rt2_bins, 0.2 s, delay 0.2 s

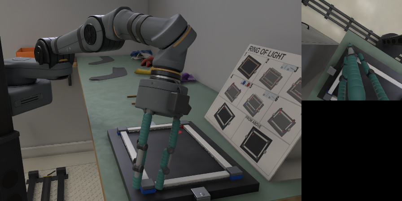R -136 -642 51, -38 1 -93, -47 86 20, 46. Base. Camera -583 -910 381, 83 47 -30, 50 -87 0

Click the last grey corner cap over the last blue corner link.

0 127 128 122 128 128 128 175 128 128 128
